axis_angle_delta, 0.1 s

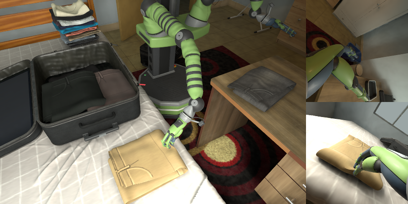R 810 -475 25, 9 -20 -98, 8 -98 20, 10, tips 15 45 144, 23 68 144, 6 73 143. L 602 493 351, 99 -6 -11, -1 -90 43, 118, tips 15 27 141, 23 -110 144, 6 -110 144. Camera 1288 -835 935, -63 32 -71, 45 89 0

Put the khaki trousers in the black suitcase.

right position: 0.1 4.7 -0.1; rotation: -0.94 0.02 0.34 3.0; gripper: 0.0; thumb: 0.3 2.8 -0.7; index: -0.2 -2.0 -0.6; middle: 0.0 -1.0 -0.3
left position: 0.0 0.1 0.0
